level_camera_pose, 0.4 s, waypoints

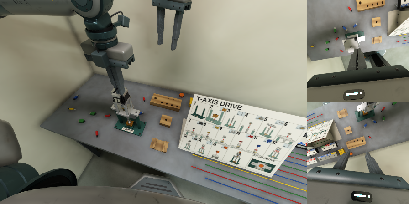R 56 209 490, -1 100 -1, -73 0 69, 60. L -121 293 300, 0 100 0, 94 0 -33, 3. Base. Head 9 50. Camera 1397, 0 77 64, 100 0 0
R514552373499600499427500569060 L470573325500600500594500467003 B500500500 E500500

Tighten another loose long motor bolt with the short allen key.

L470574325500600500595500469000 E500499
